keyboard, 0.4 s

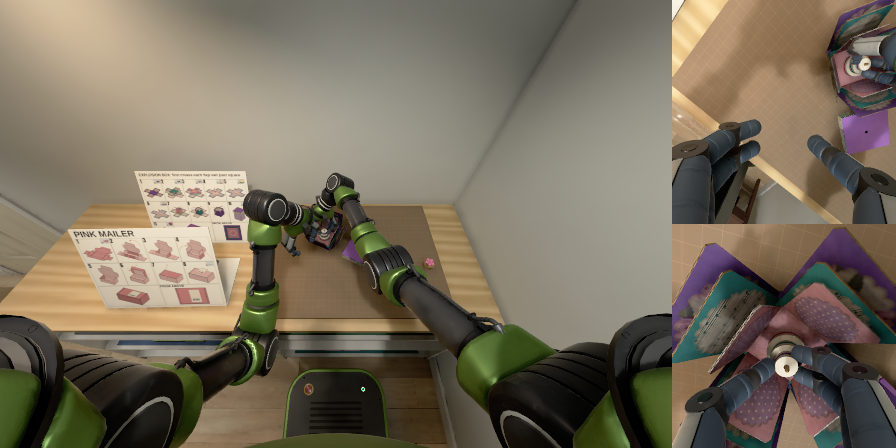R -51 744 551, 1 100 0, 94 0 33, 15, tips 0 -17 145, 12 16 146, -12 16 146. L -101 594 386, 0 100 0, 77 0 64, 45, tips 0 32 146, 12 -30 146, -12 -30 147. Base. Head 0 52. Camera 807, 0 79 62, 100 0 0

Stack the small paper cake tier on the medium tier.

R> z8 thumb 0 -2 0 index 0 2 0 middle 0 3 0 L> x1
